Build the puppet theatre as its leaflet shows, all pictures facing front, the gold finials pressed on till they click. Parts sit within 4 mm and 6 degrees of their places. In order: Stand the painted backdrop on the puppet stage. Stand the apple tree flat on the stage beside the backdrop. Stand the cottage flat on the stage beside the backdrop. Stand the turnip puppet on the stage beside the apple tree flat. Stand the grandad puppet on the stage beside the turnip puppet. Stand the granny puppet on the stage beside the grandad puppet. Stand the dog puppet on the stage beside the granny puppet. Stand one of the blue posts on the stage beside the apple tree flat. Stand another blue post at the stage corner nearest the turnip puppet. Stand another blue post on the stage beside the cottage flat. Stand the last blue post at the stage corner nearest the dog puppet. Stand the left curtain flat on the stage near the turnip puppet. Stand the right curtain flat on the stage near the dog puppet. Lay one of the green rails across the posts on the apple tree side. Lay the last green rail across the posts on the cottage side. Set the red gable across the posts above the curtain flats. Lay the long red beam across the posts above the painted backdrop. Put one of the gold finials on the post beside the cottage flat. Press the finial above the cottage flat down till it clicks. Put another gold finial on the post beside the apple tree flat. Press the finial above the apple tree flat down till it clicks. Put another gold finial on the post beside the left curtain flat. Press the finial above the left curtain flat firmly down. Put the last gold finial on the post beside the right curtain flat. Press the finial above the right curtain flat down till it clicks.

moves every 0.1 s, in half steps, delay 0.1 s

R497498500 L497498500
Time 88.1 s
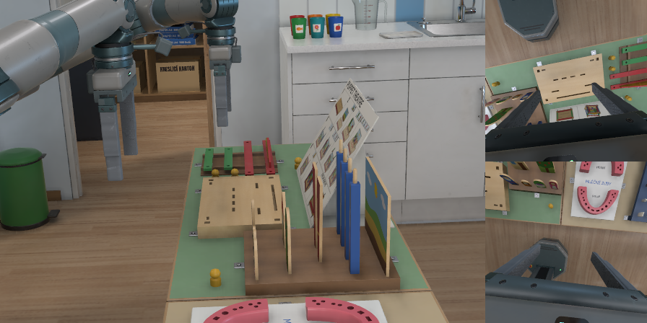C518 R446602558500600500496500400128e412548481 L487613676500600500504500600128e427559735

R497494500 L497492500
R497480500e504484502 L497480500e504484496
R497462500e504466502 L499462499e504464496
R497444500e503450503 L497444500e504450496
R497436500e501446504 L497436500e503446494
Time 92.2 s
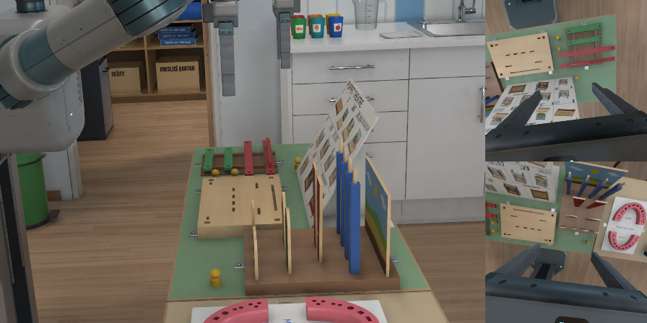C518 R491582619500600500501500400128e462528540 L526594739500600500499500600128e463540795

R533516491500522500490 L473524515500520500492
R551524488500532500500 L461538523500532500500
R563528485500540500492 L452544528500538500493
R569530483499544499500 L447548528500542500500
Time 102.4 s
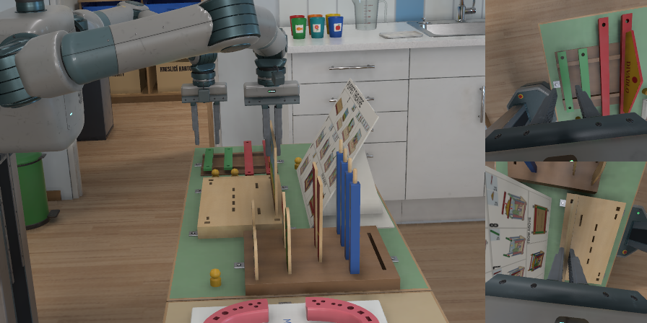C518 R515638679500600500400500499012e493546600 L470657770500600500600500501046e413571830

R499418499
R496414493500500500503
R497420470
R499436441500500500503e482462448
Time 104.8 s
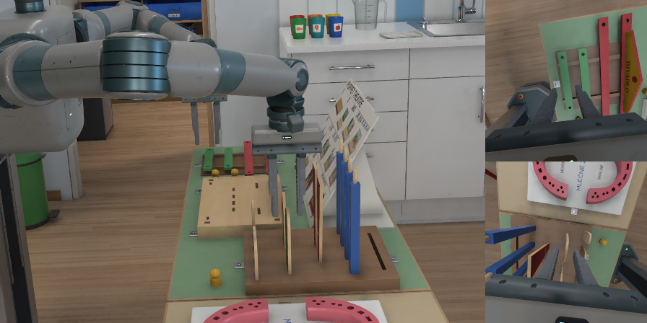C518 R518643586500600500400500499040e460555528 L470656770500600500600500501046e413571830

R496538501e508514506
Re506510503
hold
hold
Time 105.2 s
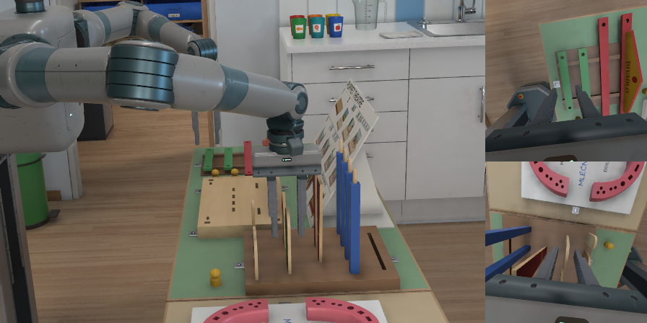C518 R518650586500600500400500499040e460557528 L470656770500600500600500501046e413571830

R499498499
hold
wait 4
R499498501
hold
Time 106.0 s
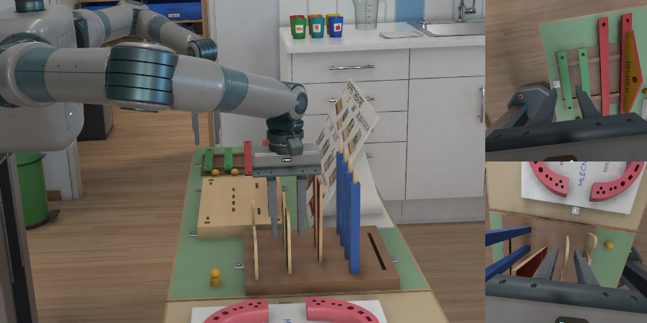C518 R518650586500600500400500499040e460557528 L470656770500600500600500501046e413571830

hold
hold
R500500500500500500460
hold
hold
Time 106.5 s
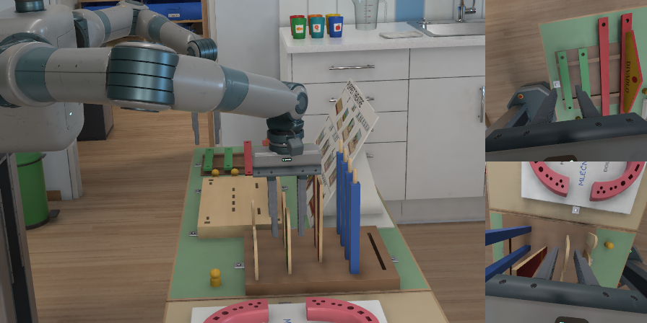C518 R518650586500600500400500499010e461557528 L470656770500600500600500501046e413571830

hold
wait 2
R497470500
R497440500
R497408503
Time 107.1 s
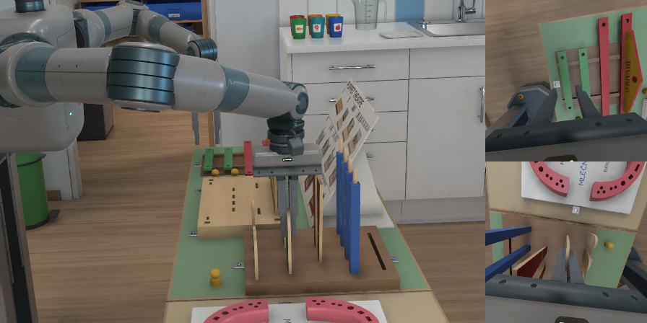C518 R518648586500600500400500499005e460555528 L470656770500600500600500501046e413571830

R497390506e491452503
R495380518e497444511
R495376530e502440520
R493382548e512440530
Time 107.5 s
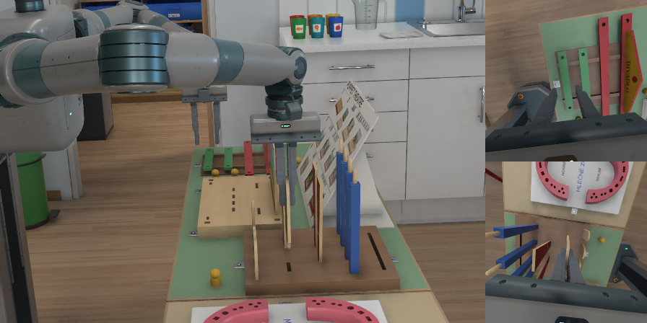C518 R518631587501600500400501499005e458548528 L470656770500600500600500501046e413571830

R492388565e518438540
R487402583
R485416596
R485432607
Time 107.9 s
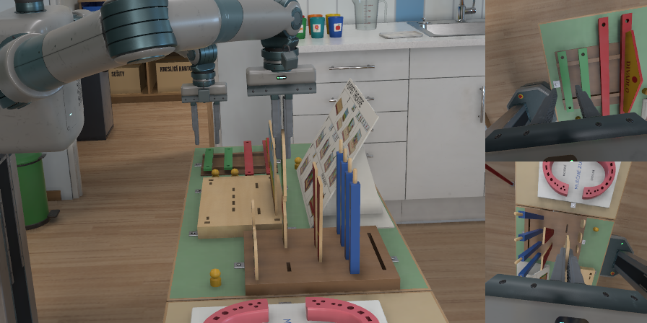C518 R516609600501600500400501499005e462535537 L470656770500600500600500501046e413571830

R485446615
R484460621e548460587
R483472625e546464591
R484482627e548472595
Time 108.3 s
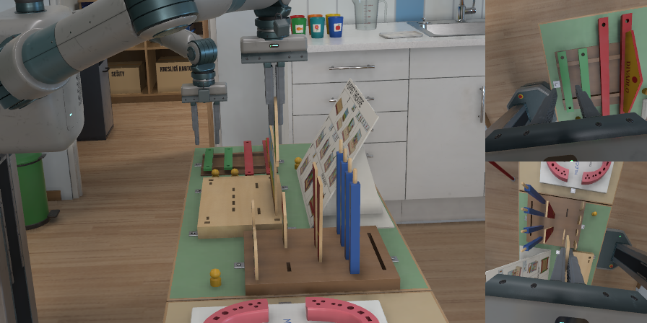C518 R514600621500600499400500499005e470527551 L470656770500600500600500501046e413571830

R483490628e546478599
R484496627e543482602
R484500627e540486605
R483504628e537492607
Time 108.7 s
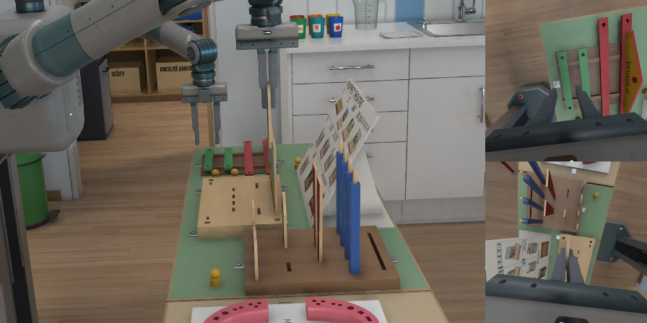C518 R511598645500600499400500499005e478523570 L470657770500600500600500501046e413571830

R484510627e536498612
R483518625e532504610
R483524623e529510613
R483536620e526518613
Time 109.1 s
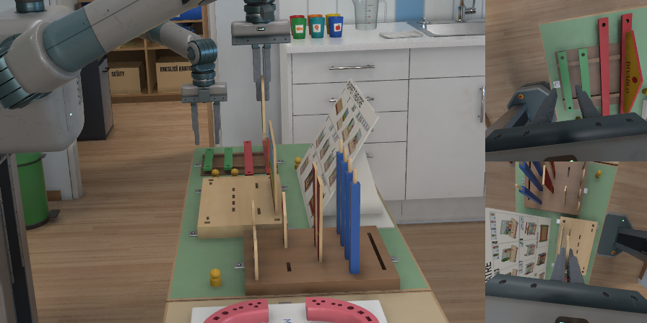C518 R509601668500600499400500499005e483523590 L470657770500600500600500501046e413571830

R483546617e524528611
R486562608e522538605
R487576600e519546600
R489592582
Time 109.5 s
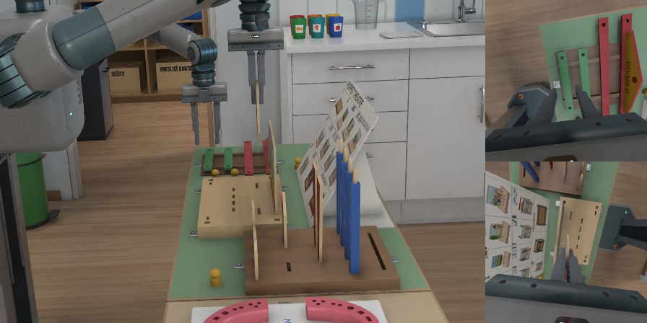C518 R506610689500600499400500499005e487528610 L470657770500600500600500501046e413571830

R491602566
R493610545
R496612528
R495594513
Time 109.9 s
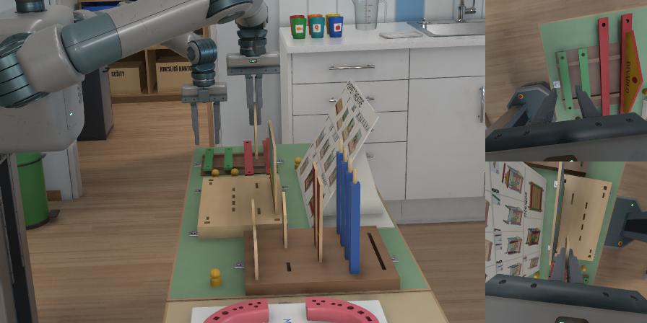C518 R505629700500600499400500499005e490540621 L470657770500600500600500501046e413571830

R497570503
R497536500
hold
hold
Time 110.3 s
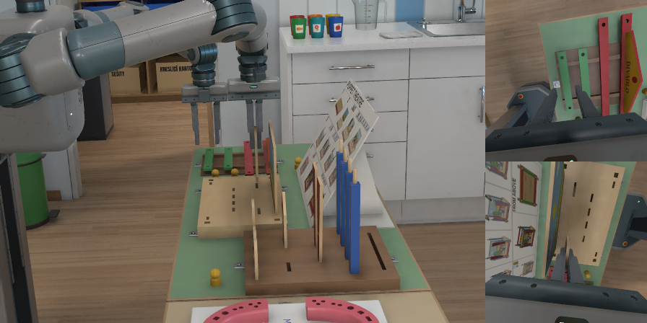C518 R505641702500600500400500499005e491546622 L470657770500600500600500501046e413571830

hold
R497508497
R497518497
R497526497
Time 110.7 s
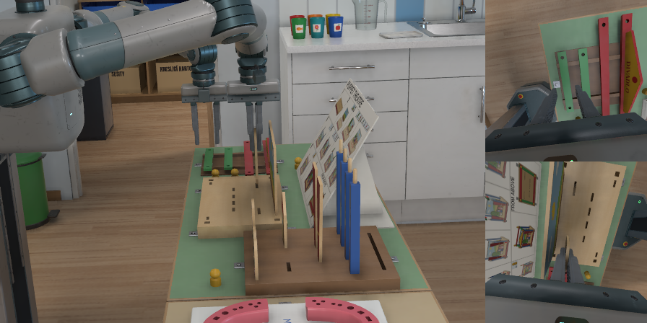C518 R505643702500600500400500499005e492547622 L470657770500600500600500501046e413571830

R499526499
R497524500
R499522499
R497514497
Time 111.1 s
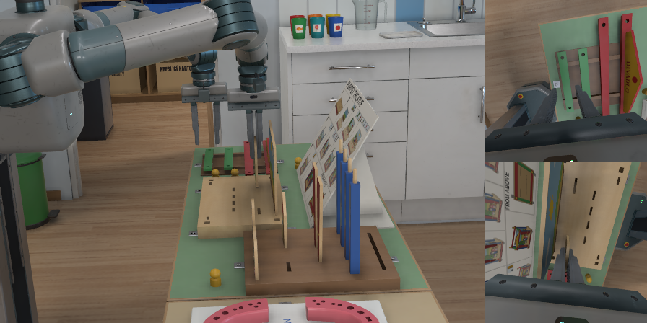C518 R505647702500600500400500499005e492550623 L470657770500600500600500501046e413571830

hold
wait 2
R499498499
hold
R499498499500500500510
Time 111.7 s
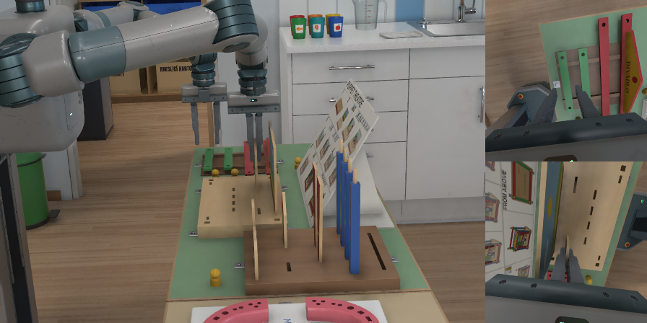C518 R505648702500600500400500499005e492550623 L470657770500600500600500501046e413571830

R499498499500500500507
hold
hold
hold
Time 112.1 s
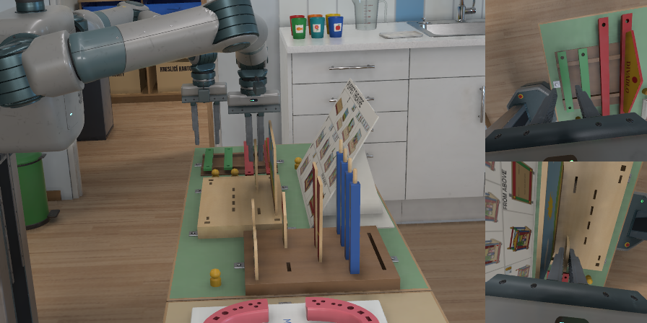C518 R505649702500600500400500499012e492551623 L470657770500600500600500501046e413571830

hold
R497470497e496480498
R497442497e493464496
R499416499e490452493
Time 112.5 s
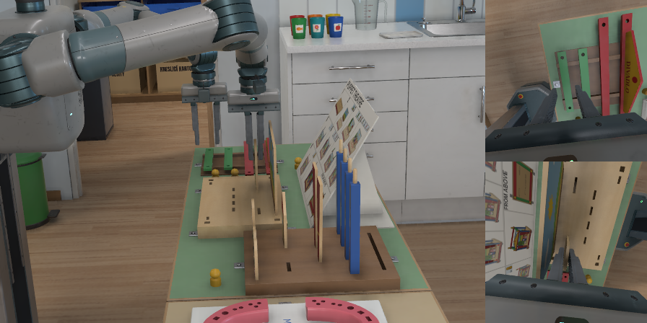C518 R505644702500600500400500499012e492547623 L470657770500600500600500501046e413571830

R496408496e489450491
R499402484
R503402468500500500504
R508414435
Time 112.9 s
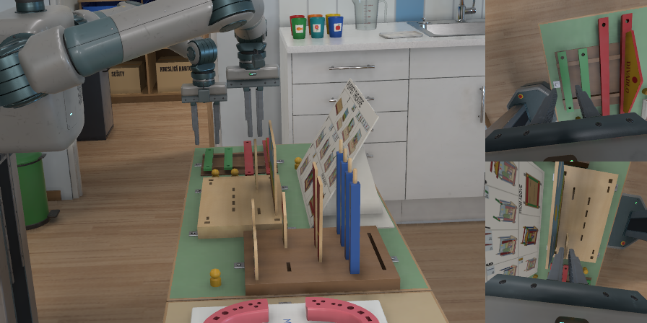C518 R505628700501600500400501499016e490537618 L470657770500600500600500501046e413571830

R512434404500500500503
R514456380
R516472370501500501504
R517486369e487492386
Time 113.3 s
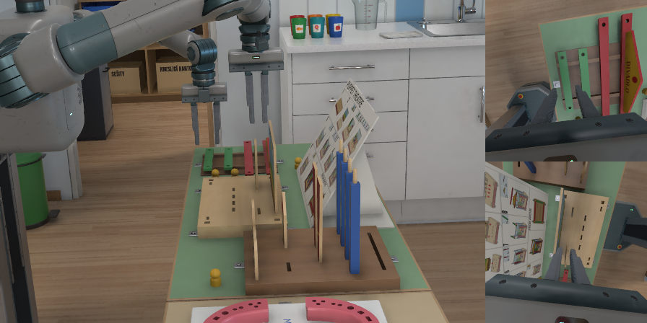C518 R508618681501600501400501499023e488532599 L470656770500600500600500501046e413571830

R517494369499500501503
R517500369
R517502369499500501503
R516506368
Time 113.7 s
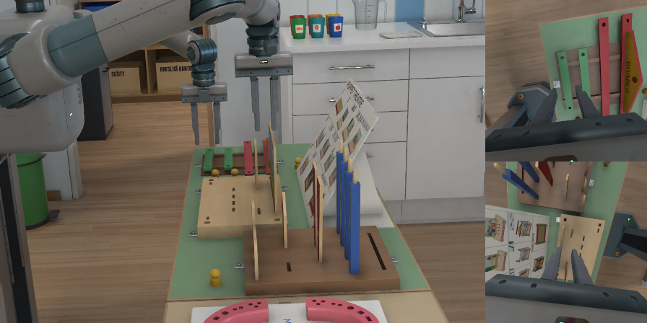C518 R511618658500600501400500499029e484532578 L470657770500600500600500501046e413571830

R516510368500500500504e468516396
R517516369e465518401
R517524372499500499503e462522407
R516538376e465536412
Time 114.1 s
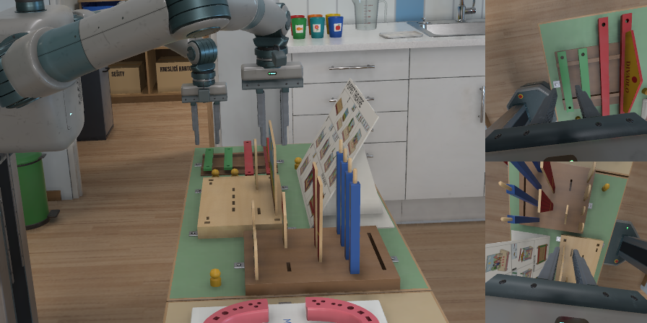C518 R515621634500600501400500499036e478535559 L470656770500600500600500501046e413571830

R514554386e470544424
R510578411e483550447
R506598442e498554472
R502608470
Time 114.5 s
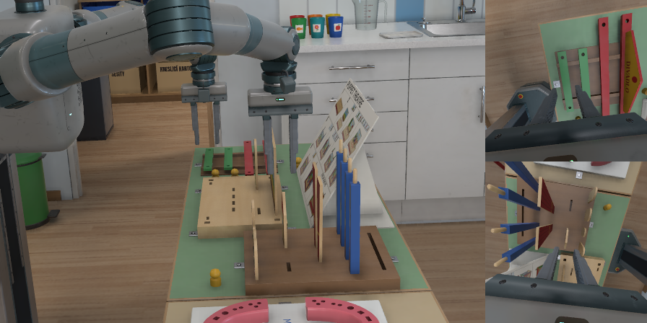C518 R517634618500600501400500499036e474543548 L470656770500600500600500501046e413571830

R500604489500500500500
R499588496
R499566499
R499538499
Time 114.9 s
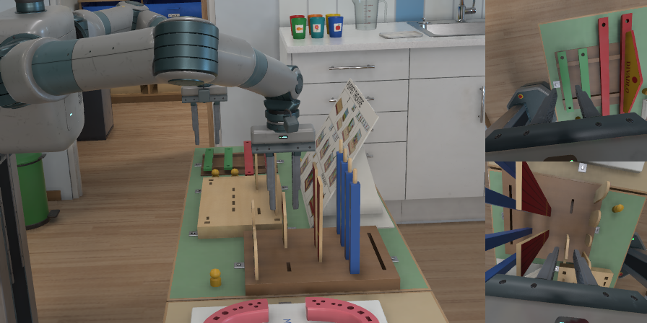C518 R518651616500600500400500499036e476553548 L470657770500600500600500501046e413571830

hold
R497502500
hold
hold
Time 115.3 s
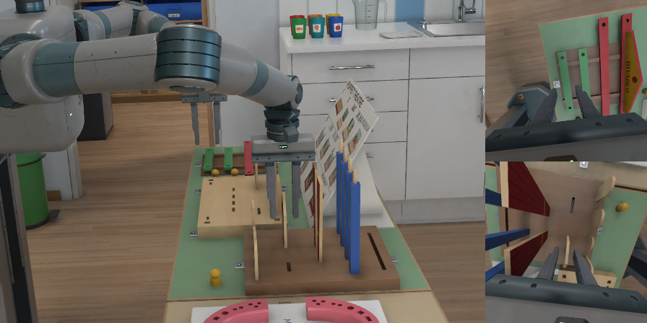C518 R518653616500600500400500499036e477554548 L470656770500600500600500501046e413571830

R499498499500500500464
hold
hold
hold
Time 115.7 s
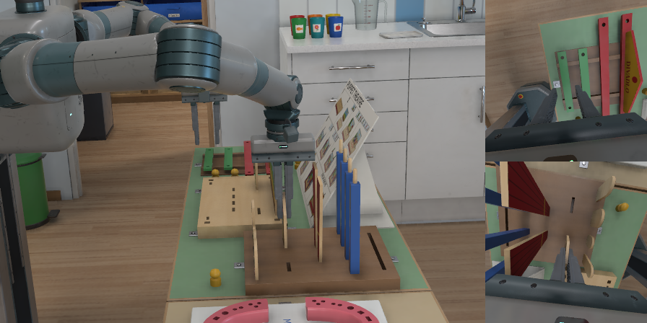C518 R518653616500600500400500499005e477554548 L470657770500600500600500501046e413571830

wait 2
R499470499
R497440500
R495408510e490448501
R489394524e494438514
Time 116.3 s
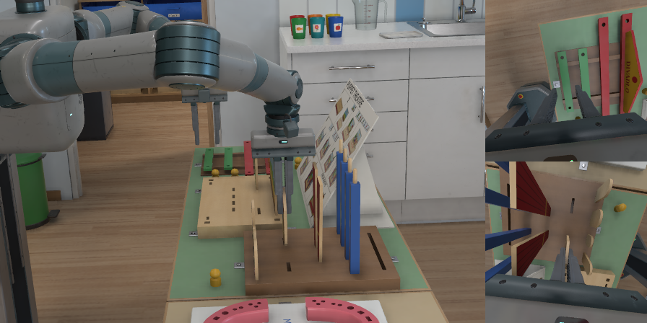C518 R518646616500600500400500499005e475549547 L470657770500600500600500501046e413571830

R481392550
R475402576
R468420595
R466436608
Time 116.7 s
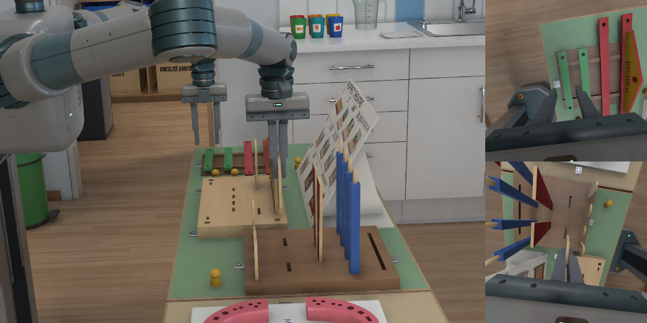C518 R515630624500600500400500499005e476541551 L470656770500600500600500501046e413571830

R463454616e532462587
R462474618e533470595
R464514608
R468554592
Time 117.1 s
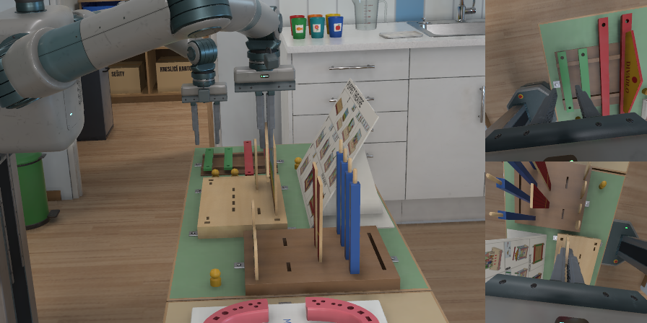C518 R508621647500600500400500499005e482533571 L470657770500600500600500501046e413571830

R478590561
R489606532
R494596511
R496572501e515542513
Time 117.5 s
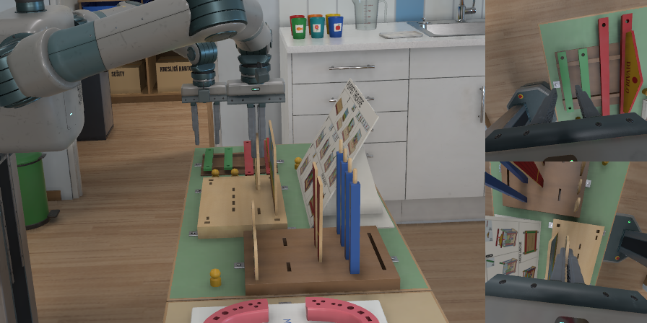C518 R505634658500600500400500499005e487540579 L470657770500600500600500501046e413571830

R496540498
hold
R499502499
hold
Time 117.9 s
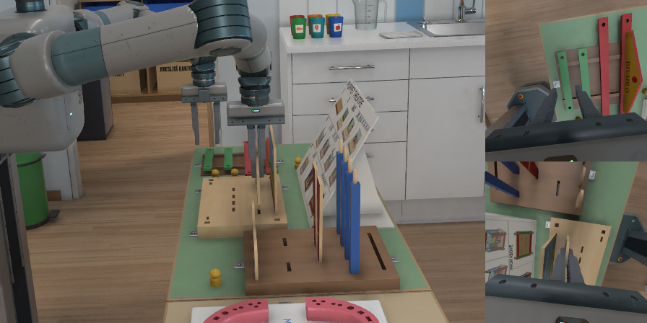C518 R505644658500600500400500499005e489545580 L470657770500600500600500501046e413571830

hold
hold
R499508499
R497518497
R497524497
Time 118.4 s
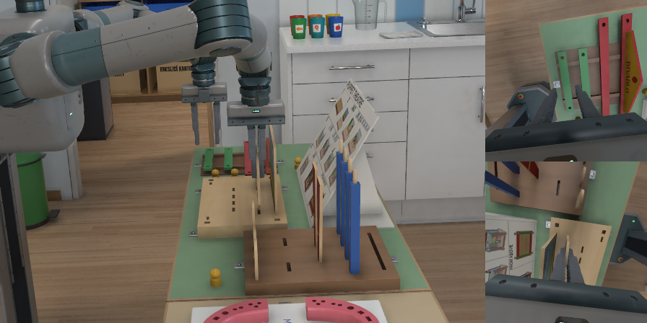C518 R505645658500600500400500499005e489546580 L470657770500600500600500501046e413571830

R499524499
R499524499
R499522499
R499514499
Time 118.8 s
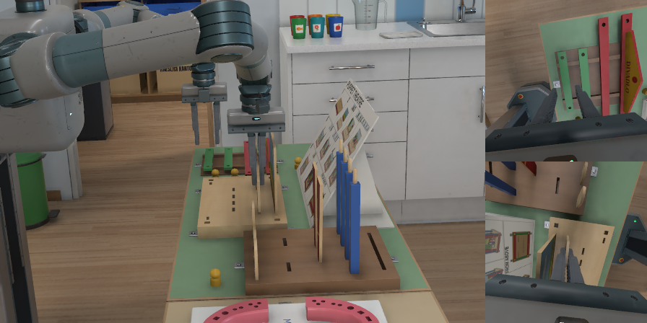C518 R505650658500600500400500499005e490549581 L470657770500600500600500501046e413571830

R499506499
hold
hold
R499500499501500499510
R499500499501500499507
